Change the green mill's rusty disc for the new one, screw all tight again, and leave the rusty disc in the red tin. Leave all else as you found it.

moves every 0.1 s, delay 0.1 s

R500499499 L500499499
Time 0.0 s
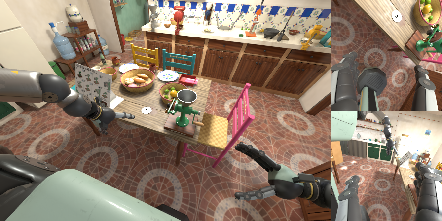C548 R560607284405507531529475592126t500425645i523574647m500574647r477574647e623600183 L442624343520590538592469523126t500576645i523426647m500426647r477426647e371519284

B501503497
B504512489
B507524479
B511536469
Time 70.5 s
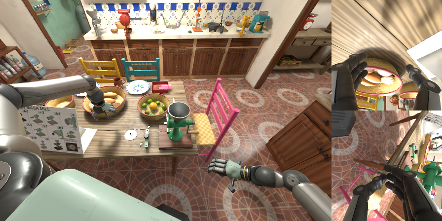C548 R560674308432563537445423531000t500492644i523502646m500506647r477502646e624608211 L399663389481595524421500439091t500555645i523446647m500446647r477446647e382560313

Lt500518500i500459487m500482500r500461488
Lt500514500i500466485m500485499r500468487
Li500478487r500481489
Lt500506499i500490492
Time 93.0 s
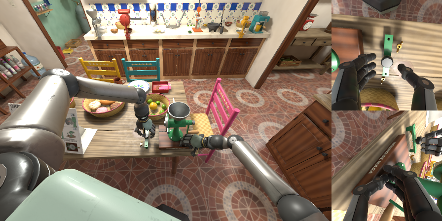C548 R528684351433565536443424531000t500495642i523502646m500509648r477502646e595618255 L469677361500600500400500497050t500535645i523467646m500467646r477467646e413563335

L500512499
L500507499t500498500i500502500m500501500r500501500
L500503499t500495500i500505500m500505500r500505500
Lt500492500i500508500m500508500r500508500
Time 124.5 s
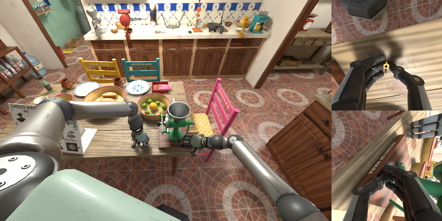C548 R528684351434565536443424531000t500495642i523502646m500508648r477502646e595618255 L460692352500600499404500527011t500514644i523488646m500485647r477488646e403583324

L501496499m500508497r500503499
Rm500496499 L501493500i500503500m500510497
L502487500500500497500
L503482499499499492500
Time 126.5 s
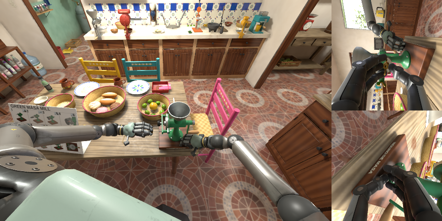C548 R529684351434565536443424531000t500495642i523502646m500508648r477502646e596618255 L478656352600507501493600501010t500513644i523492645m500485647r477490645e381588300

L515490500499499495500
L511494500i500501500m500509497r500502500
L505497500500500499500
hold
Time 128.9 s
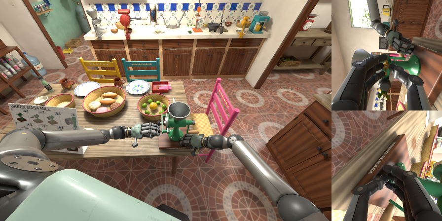C548 R528684351434565536443424531000t500495642i523502646m500508648r477502646e595618255 L488655351600500503500600501010t500513644i523492645m500485647r477491645e384595300

L501499499
hold
Lr500502498
hold
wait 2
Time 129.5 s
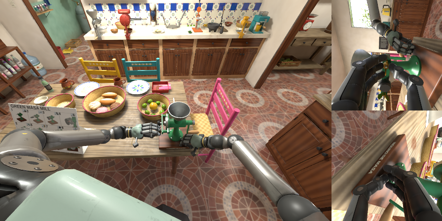C548 R529684351434565536443424531000t500495642i523502646m500508648r477502646e595618255 L489655351600500503500600501010t500513645i523492645m500485647r477491645e385595300

Lt500494498m500508498r500502500
L501500500t500498499i500501500m500503499r500501500
Lt500501500i500499500m500499500r500499500
hold
Lt500501500i500499500m500499500r500499500
Lt500501500i500498500m500499500r500499500
L500499499t500502500i500497500m500498500r500497500
Lt500507500i500492501m500494500r500493501
Lt500510500i500488501m500492500r500488501
Li500489501
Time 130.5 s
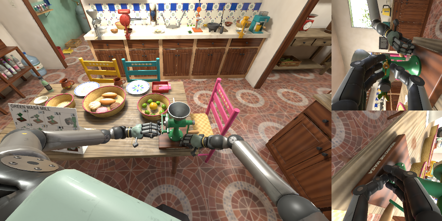C548 R528684351434565536443424531000t500495642i523502646m500508648r477502646e595618255 L488655351600500503500600501017t500517645i523488645m500482647r477488645e384595300

Lm500497500r500492501
Li500496500
Li500498500
hold
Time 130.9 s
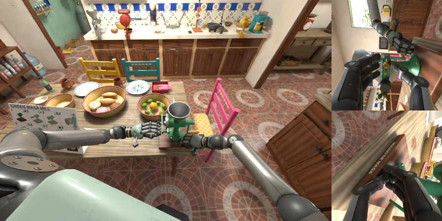C548 R528684351434565536443424531000t500495642i523502646m500508648r477502646e595618255 L488655351600500503500600501031t500525645i523477646m500476647r477477646e384595300

hold
L499499499
L496498499
L495496499
L495495500499500500500
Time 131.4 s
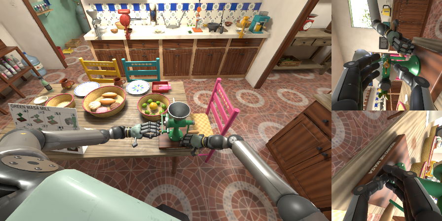C548 R528684351434565536443424531000t500495642i523502646m500508648r477502646e595618255 L487655351600500503500600501032t500525645i523476646m500476647r477477646e384594300

L496492506
L498489514
L501483512
L502478503
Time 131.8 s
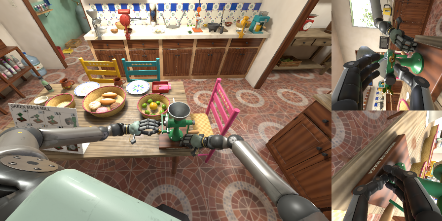C548 R529684351434565536443424531000t500495642i523502646m500508648r477502646e595618255 L486651355600500503500600500032t500525645i523476646m500476647r477477646e383593300

L502479491
L502486481
L502499477
L502510478t500497499
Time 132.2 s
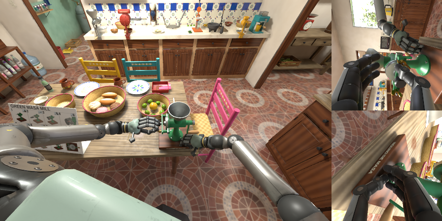C548 R529684351434566536443424531000t500495642i523502646m500508648r477502646e595618255 L486644351600501503499600500033t500527645i523476646m500476647r477477646e379587299

L501519488t500499500
L501523500
L501518512t500502501
L500509520t500504501
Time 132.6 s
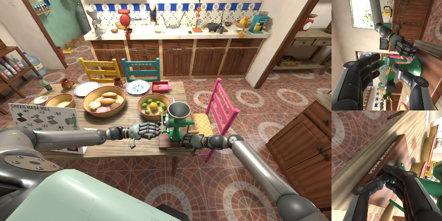C548 R529684351433565536443424531000t500495642i523502646m500508648r477502646e595618256 L486652347600500503500600500028t500522644i523476646m500476647r477477646e380591298

L500496521t500504501
L501485518t500504501
L501478508
L501477495
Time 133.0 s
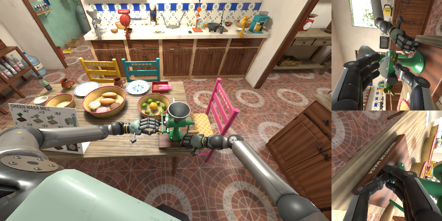C548 R528684351434565536443424531000t500495642i523502646m500508648r477502646e595618255 L486649355600500503500600500034t500528645i523476646m500476647r477477646e383592300

L501484483
L502494477t500496499
L502506478500500499500
L502517482t500496499
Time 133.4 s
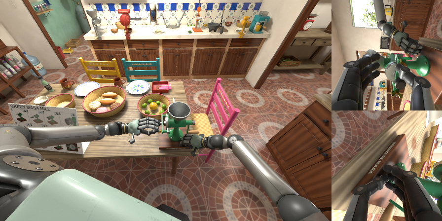C548 R529684351434566536442424531000t500495642i523502646m500508648r477502646e596618255 L486644349600500503500600500034t500527645i523476646m500476647r477477646e379587298

L502522496
L501522508
L500512518
L500501522t500503501
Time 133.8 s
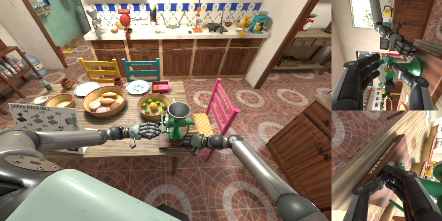C548 R529684351433565536443424531000t500495642i523502646m500508648r477502646e595618256 L486653349600500503500600500029t500522644i523476646m500476647r477477646e381592298

L501488518t500504501
L501479511t500503501e497488506
L501478498
L502480487
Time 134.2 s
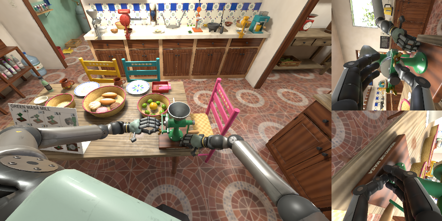C548 R528684351434565536443424531000t500495642i523502646m500508648r477502646e595618255 L486648355600500503500600500035t500529646i523476646m500476647r477477646e383592300

L502491479t500497499
L502503476t500496499
L502515481t500496499
L501522491t500498500
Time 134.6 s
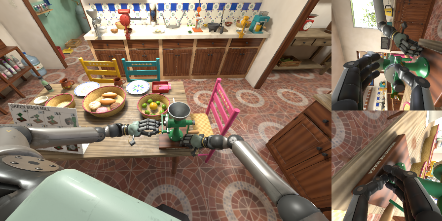C548 R529684351434565536443424531000t500495642i523502646m500508648r477502646e595618255 L487645347600500503500600501031t500525645i523476646m500476647r477477646e379587298

L501522505
L501516516t500502501
L501504521t500504501
L500491521
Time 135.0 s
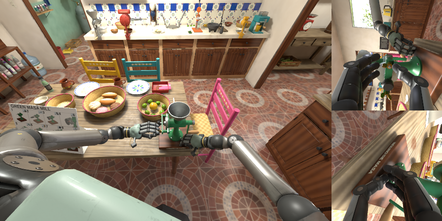C548 R529684351433565536443424531000t500495642i523502646m500508648r477502646e595618256 L487653351600500503500600500029t500523644i523476646m500476647r477477646e383593299

L500482513t500503501
L501477502t500501500
L502480489
L502487480
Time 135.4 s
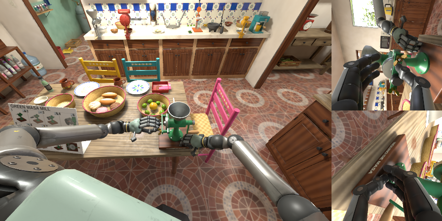C548 R528684351434566536443424531000t500495642i523502646m500508648r477502646e595618255 L487646354600500503500600500036t500529646i523476646m500476647r477477646e382591300

L502500477t500497499
L502512479t500496499
L501521488t500498500
L501523500
